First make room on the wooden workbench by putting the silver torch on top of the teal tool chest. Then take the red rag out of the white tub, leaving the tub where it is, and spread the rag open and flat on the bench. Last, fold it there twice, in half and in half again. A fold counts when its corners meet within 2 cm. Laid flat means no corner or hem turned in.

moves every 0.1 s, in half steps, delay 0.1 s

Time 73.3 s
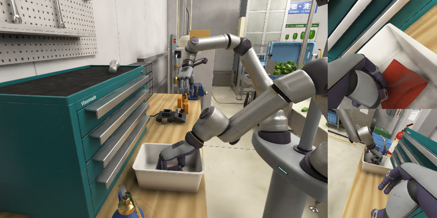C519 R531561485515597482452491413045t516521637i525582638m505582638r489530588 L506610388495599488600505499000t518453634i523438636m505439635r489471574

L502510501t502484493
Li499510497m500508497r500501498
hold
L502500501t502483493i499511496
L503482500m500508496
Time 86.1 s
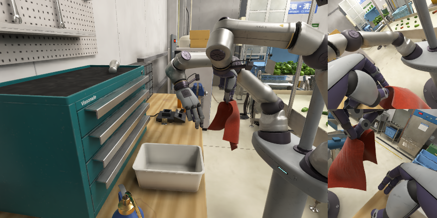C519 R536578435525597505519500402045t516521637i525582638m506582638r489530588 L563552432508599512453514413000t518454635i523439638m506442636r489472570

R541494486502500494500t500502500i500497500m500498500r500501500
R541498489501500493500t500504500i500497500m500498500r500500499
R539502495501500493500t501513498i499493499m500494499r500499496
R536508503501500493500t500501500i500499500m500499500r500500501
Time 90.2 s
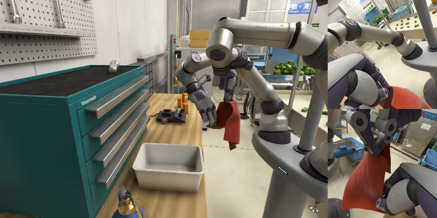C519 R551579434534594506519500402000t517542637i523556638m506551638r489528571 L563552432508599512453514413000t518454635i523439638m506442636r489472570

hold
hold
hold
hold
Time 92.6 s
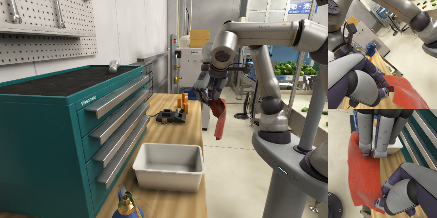C519 R553566471529595512423530443000t518542637i523556638m506548636r489528571 L554554445492598516476514404000t517453635i523439638m506438638r489472570

R509474525520530510500 L490502510501492506500
R508474522520528510500 L491500508501492506500m500515492
R508472519520528510500 L492500507500492503500
R508472516520528510500 L495502504500494503500
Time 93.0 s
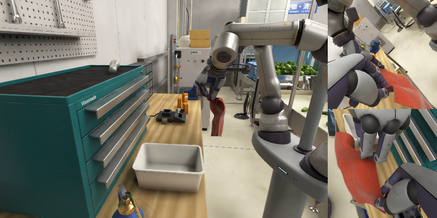C519 R554559476523595519410529466000t519542637i523557639m505548636r489528571 L552554448488598516481514403000t517454635i523439638m505436639r489472570

R506474512520528510500 L493504499500494503500
R507480511515522509500 L494500501
R505488509511514506500 L493502499499496502500
R504494508506508502500
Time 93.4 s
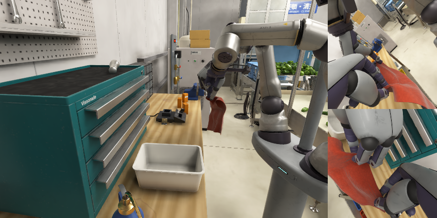C519 R555555478520594526404525485000t519543637i523558639m505547636r489528571 L552554449486598517484514402000t516454635i523439638m505435639r489472570

hold
Rm500493495
hold
hold
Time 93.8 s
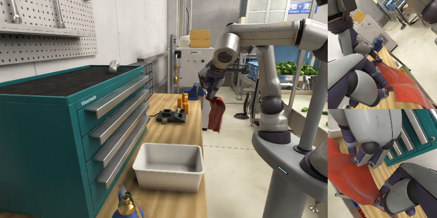C519 R555554478520594528403524490000t520543637i523558639m506547635r489528571 L551554450486598517484514402000t516454635i523439638m506435639r489472570

hold
hold
hold
hold
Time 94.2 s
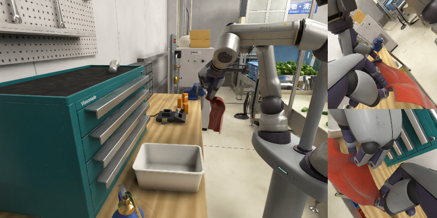C519 R555554478520594528403524490000t520543637i523558639m506547635r489528571 L551554450486598517484514402000t516454635i523439638m506435639r489472570

hold
hold
hold
hold
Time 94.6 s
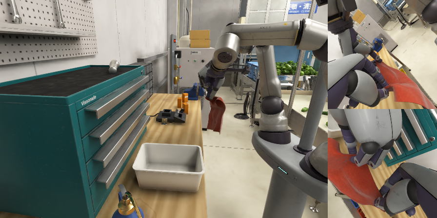C519 R555554478520594528403524490000t520543637i523558639m505547635r489528571 L551554450486598517484514402000t516454635i523439638m505435639r489472570

hold
hold
R500526500500500497500 L496524495499498502500
R497550498497500498500 L495548494499498504500
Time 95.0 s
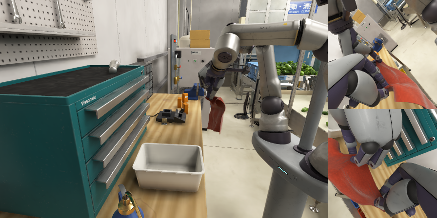C519 R555554478520594528403523490000t520543637i523558639m505547635r489528571 L551554450485597517484514402000t516454635i523439638m506435639r489472570

R492562497495500496500 L492562494499498504500
R489564501494502498500 L488562496499498504500
R479566504494502498500 L478564498498498506500
R471562508494504498500 L473560502498498506500
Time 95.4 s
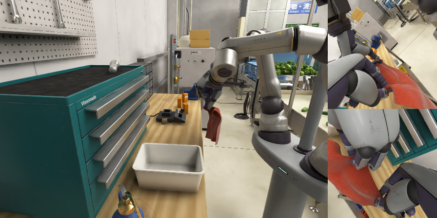C519 R553567477522595524404525490000t519543637i523558639m505547635r489528571 L549567450482597517485514402000t516453635i523439638m506436638r489472570

R463556509494504498500 L463556502498498506500
R457554510493506499500 L458552502497498508500
R453550512494506501500 L454548504497498508500
R453548512496506499500 L454546504497498508500
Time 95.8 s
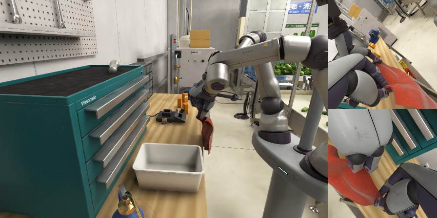C519 R543581478523596518403525493000t519543637i523558639m505547635r489528571 L540580451477596515485511402000t516453635i523439638m505437638r489472570

R450546512494504501500 L451544505497498508500
R447544512494504501500 L446542504495498509500
R445540513494504501500 L445538505495498509500
R445538513494504501500 L444534504497498510500
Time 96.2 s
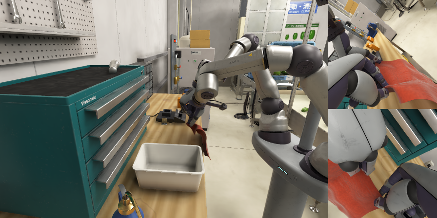C519 R531590480524596514403525495000t519543637i523558639m506547635r489528571 L529589453471595512485508402000t516453635i523439638m506437638r489472570

R442538513494504501500 L442534506497498510500
R443538511496504502500 L444532504495498509500
R442536513496504502500 L442530506493500509500
R442532513493504502500 L442526506494500511500
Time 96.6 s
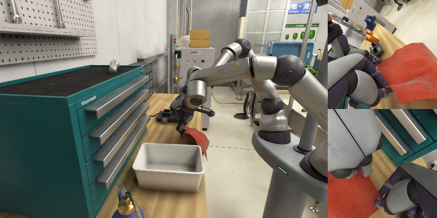C519 R519597482523597509403524497000t519543637i523558639m505547635r489528571 L517595454465593509484504401000t516453635i523439638m506437638r489472570

R443530514493504502500 L444524507494498511500
R445526513493504502500 L445520505493498509500
R443522514492506504500 L445516505491498511500
R446520514492506504500 L447518507491498511500
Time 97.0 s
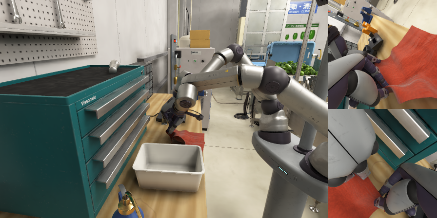C519 R507603483522598503402522499000t519543637i523558639m506547635r489528571 L505600456459591504485498401000t516453635i523439638m505437638r489472570

R455516513493504502500 L459520506491500508500
R464516510495504504500 L472526503492500507500
R479516511496502502500 L489528501494498505500
R490516510497502500500 L498528499493498502500
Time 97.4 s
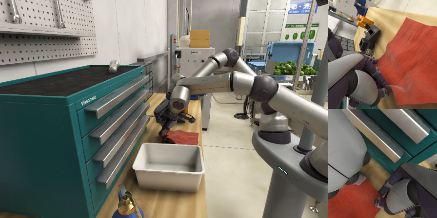C519 R499606485520598498402520501000t519543637i523558639m506547635r489528571 L499605458455589500485492402000t516453635i523439638m505438638r489472570

R495510506497502500500 L501518498
L500506497499500502500
hold
hold
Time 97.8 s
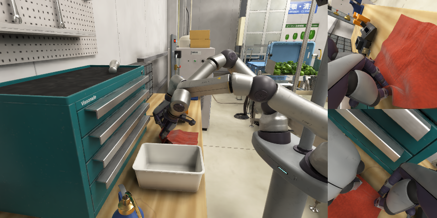C519 R498607485520598497402520501000t519543637i523558639m506547635r489528571 L499607458454589498484490402000t516453635i523439638m505438637r489472570

R500500500 L500500500500500500500
hold
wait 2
R500500500 L500500500
hold
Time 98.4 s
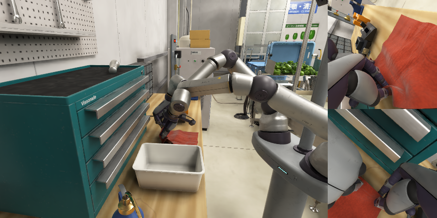C519 R498606485520598497402520501000t519543637i523558639m505547635r489528571 L499606458454589498484490402000t516453635i523439638m505439637r489472570

Lm500512494
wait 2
Rt500522490i499485494m500497497r500500502 Lt502483493i499511496m500509496r500500502
Rt498506496i500499498m500510501r500500509 Lt501499498i500499498m500498498r500499509
Rt497490499i501512500m500521502r500503512 Lt500516501i501487500m500487500r500497513
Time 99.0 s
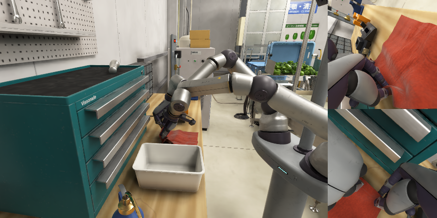C519 R498606484520598497402520502000t520543636i523559639m505550635r489528574 L499606458454589498484490402000t516453635i523438638m506439637r489472573

Rt497485500i501516500m500526503r500503512 Lt500521502i501484500m500484501r500497512
Rt498483501i502517499m500519501r500502509 Lt500519502i501487501m500487502r500498509
Rt499492501i501507499m500508500 Lt500509501r500499506
Lr500500503
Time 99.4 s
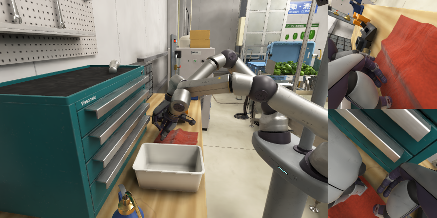C519 R498607485520598497402520502030t516529636i525576638m506575638r489531587 L499607458454589498484490402033t517473637i525423638m506423638r489469586

Ri500499500r500500501
hold
Lt500499500i500501500m500501500
R500498503t500494500i501506500m500506500 L498488496t500504500i500495500m500495500
R499494507t500493500i501507500m500507500 L499470489498498499500t500505500
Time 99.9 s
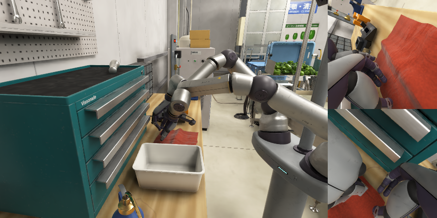C519 R498606485520598497402520502031t516528637i525575638m505575638r489531588 L499606458454589498484490402035t516475637i525423638m505423638r489469588

R501488508 L498458486498496499500
R501486506 L500454487501494498500t500499500i500501500m500501500
R500484503 L501458488502488497500t500502500i500498500m500498500
R502484501 L504468488505478494500
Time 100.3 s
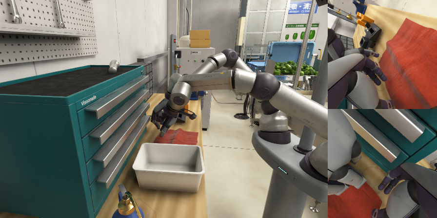C519 R498604486520598497402520502045t516521637i525582638m505582638r489531588 L499597455455589497488490401043t516478637i525419638m506419638r489469588

R500484503 L507478488506470492500
R500482503 L507482488506468492500
R500482503 L507486488505468491500
R502484501 L507490488506466489500
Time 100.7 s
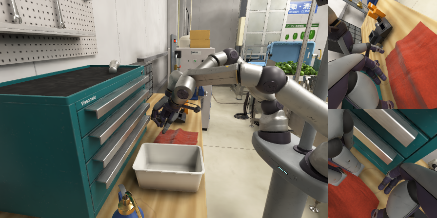C519 R498601487520598497402520502045t516521637i525582638m505582638r489531588 L500593453461592492507494400048t516480637i525416638m506416638r489469588

R502484501 L507492488507466491500
R503484502m500499500 L507492488506468492500
R504484501t501498500i500502500m500501500 L507492488505468491500
R507484501 L507494488505466491500
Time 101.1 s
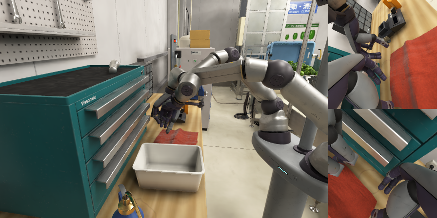C519 R499597487520598497402520502045t516521637i525582638m505582638r489531588 L503591449471595487534497406048t516480637i525416638m505416638r489469588

R510484500502502501500i500501500m500502500 L505494486506466492500
R513484500 L507496488507466491500
R517486498500504500500 L507498488507466491500
R521486496500504503500 L507498488505468491500
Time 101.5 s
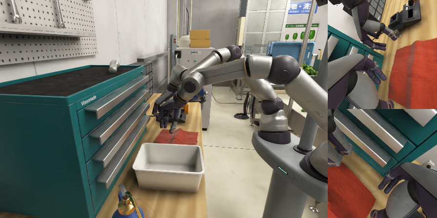C519 R501593487519598497402519503048t517519637i525584638m505584638r489531588 L504590446482597485557498418048t516481637i525416638m505416638r489469588

R525486494500504503500 L507500485505468491500
R529488492502506501500 L507502485507466491500
R532494492502506501500 L507502485507466491500
R532498495502506501500 L507504485505466491500
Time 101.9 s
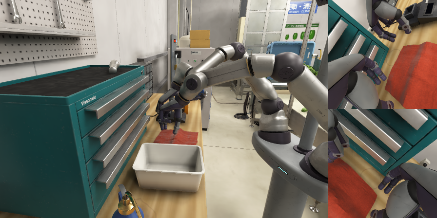C519 R507590486517598497402517507048t517519637i525584638m505584638r489531588 L506590443493599486576496435048t516481637i525416638m505416638r489469588

R529502495502506501500 L507506488505468491500
R528506494500506503500 L507506488506468492500
R525508494500504503500 L507506485506466492500
R521508496502504501500 L507506485506466489500
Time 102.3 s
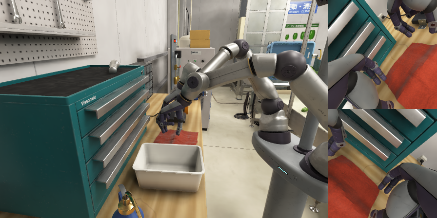C519 R513591485515599497402515512048t517519637i525584638m506584638r489531588 L508591440503599490589493456048t516481637i525416638m505416638r489469588

R518508496 L507506485506468489500
R515508497500502500500 L507506485505468491500
R512506497500502500500 L505504486505472494500
R510504497502502501500 L505504491504480495500
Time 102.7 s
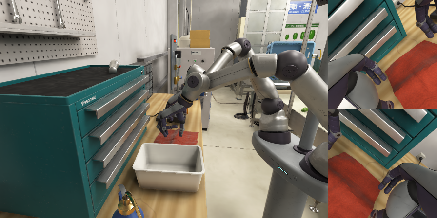C519 R517593484515599498402515514048t517519637i525584638m506584638r489531588 L510593437512599496597487478048t516481637i525416638m505416638r489469588

R506502499 L504502495502490497500
L501500498501496498500
hold
hold
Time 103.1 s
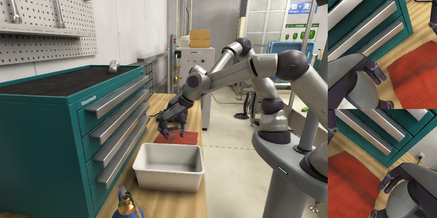C519 R518593484514599498402514515048t517519637i525584638m505584638r489531588 L511593436514599498598486485048t516481637i525416638m505416638r489469588

R501504498499502502500 L499504504499502502500
R501518488499506507500 L498520519501506508500
R503534480503510512500 L499536534502508514500
R504544475503510515500 L499544537503510515500
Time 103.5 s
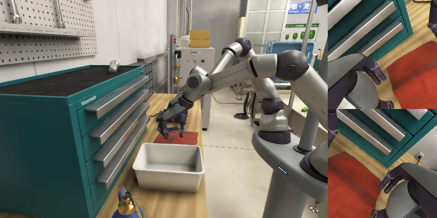C519 R518596482510599498402510518048t517519637i525584638m506584638r489531588 L510596439510599498598490483048t516481637i525416638m506416638r489469588

R503546477502510514500 L499544534505510514500
R502542481501508508500 L499542527503506510500
R500536487505506504500 L501536521495502506500
R499532492 L500534513492498504500
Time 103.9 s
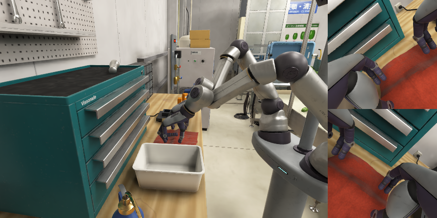C519 R519605478501600495402502521048t517519637i525584638m506584638r489531588 L510605444502600504597499475048t516481637i525416638m506416638r489469588

R496528495 L498530509
R497518498 L498520506
R497506498
hold
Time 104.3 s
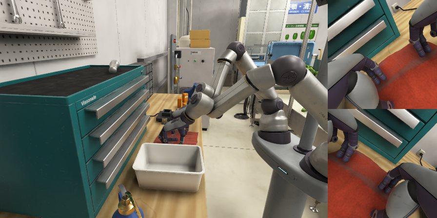C519 R519610478500600495402501521048t517519637i525584638m506584638r489531588 L511610445502600506596499473048t516481637i525416638m506416638r489469588

hold
R497500498510508497500
R497502498
R497506498 L496500505
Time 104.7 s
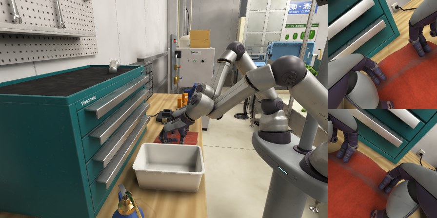C519 R519610478500600495402501521048t517519637i525584638m506584638r489531588 L511610445502600506596499473048t516481637i525416638m505416638r489469588

R497508498 L496502505
R497510498t500497500i500502500m500502500 Lt500502500i500498500m500498500
Rt500492500i501507500m500509501 Lt500508500i501493500m500493500
Rm500511501 L496500505
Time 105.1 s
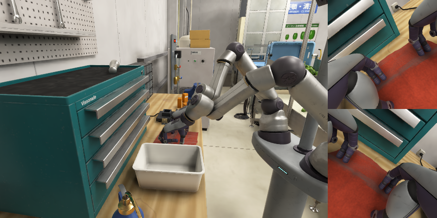C519 R518611478499600495402501521053t517516637i526587638m505584637r489531588 L510611445502600506596500473054t516483637i526413638m505413638r489469588

Rt500494500m500512501 L498502503
Rt500498500 L498504503
Rm500508502
hold
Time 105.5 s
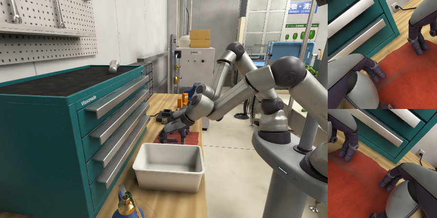C519 R518611478499600495402500521063t517512637i526591638m506592637r489531588 L510611445502600506596500473062t516488637i526409638m506409638r489469588

R498508499 L496502505
hold
Rm500505502 L496504505
Rt499499500 Lm500499500
Rm500504502 Lm500499499
hold
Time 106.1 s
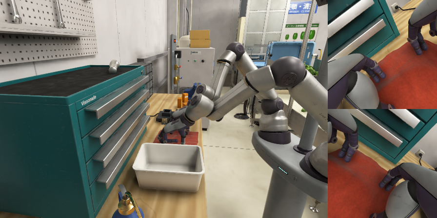C519 R518611478499600496402499521063t516512637i526591638m506592638r489531588 L510611445502600506596500473063t516488637i526409638m505409638r489469588

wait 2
Rm500504502 Lm500500501
R500500497t500499500 L496492505
R500482497m500503502 L496474505
R500466500508506493500t500505500i500495500m500495500 L499458502483490502500t500496500i500505500m500505500
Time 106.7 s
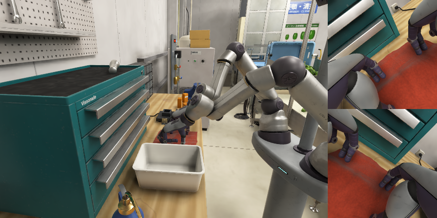C519 R518610478499600495402500521065t516511637i526591638m505595639r489531588 L510610445502600506596500473063t516489637i526409638m506408638r489469588

R502456507511504493500m500493498 L501450496481488498500
R506450518513504487500i500495500m500493498 L501446486481484492500t500496500i500505500m500505500
R512448530512500481500t500504500i500497500m500494499 L502442471479480488500t500496500i500503500m500504500
R518452532509496479500m500498500 L506446469481480488500t500501500i500501500m500501500
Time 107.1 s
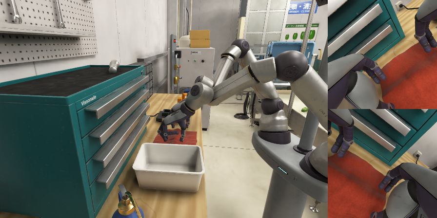C519 R520599482508600498402508520053t516516637i526585638m506587638r489531588 L511598441507600498598493481053t516484637i526415638m505415638r489469588

R516460528505496484500t501513498i499493499m500493498r500499496 L507458475486484489500t501491499i500506499m500505499r500500498
R511476516503498490500t501500500i500499500m500499500r500500501 L504474482491492493500t500498500i500501500m500501500r500499500
Rt500498500r500500501 L501490493495496496500t500494499i500503499m500504499r500500499
R499498502 L500498497t500502500i500498500m500499500r500500501
